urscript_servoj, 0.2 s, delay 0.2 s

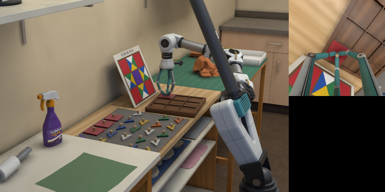R joints 150 72 -114 74 -83 102 85, 628 -521 803, 0 0 -100, -11 99 0, 7, tips 0 -9 199, 8 6 198, -8 5 199. Torso joints 71. Base. Camera -256 1702 1590, 40 -86 -32, -91 -42 0
servoj([2.6172, 1.2510, -1.9859, 1.2991, -1.4455, 1.7720, 1.4771])
rq_move(245)
set_thumb([0.000, -0.009, 0.199])
set_index([0.008, 0.006, 0.198])
set_middle([-0.008, 0.005, 0.199])
set_torso([0.071])
set_base([0.000, 0.000, 0.0000])

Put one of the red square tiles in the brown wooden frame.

servoj([2.6118, 1.2522, -1.9862, 1.3028, -1.4455, 1.7656, 1.4796])
rq_move(255)
set_thumb([0.000, 0.000, 0.196])
set_index([-0.004, -0.001, 0.193])
set_middle([0.006, -0.002, 0.193])
